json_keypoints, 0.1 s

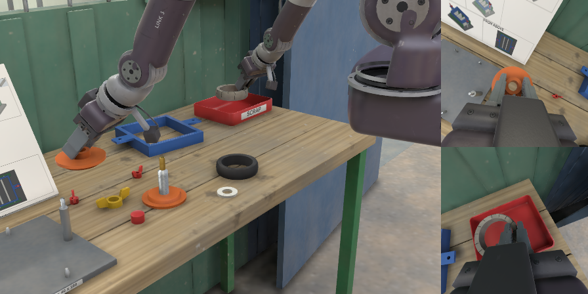R 630 -448 890, 63 -29 -72, -42 -91 0, 14. L 610 261 949, 68 8 -73, 12 -99 0, 35. Base. Camera -71 905 1312, 46 -80 -38, -87 -50 -1
{"right": {"points": [554.1, -413.6, 975.8, 637.2, -433.1, 889.7, 623.1, -463.8, 889.7]}, "left": {"points": [528.2, 250.7, 1036.7, 613.2, 233.4, 949.3, 606.3, 288.2, 949.3]}, "base": [0.0, 0.0, 0.000]}

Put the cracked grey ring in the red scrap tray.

{"right": {"points": [552.3, -416.9, 975.4, 632.3, -443.2, 889.4, 623.7, -461.4, 889.3]}, "left": {"points": [528.0, 251.0, 1037.1, 612.4, 238.6, 949.8, 606.8, 283.3, 949.6]}, "base": [0.0, -0.1, 0.000]}
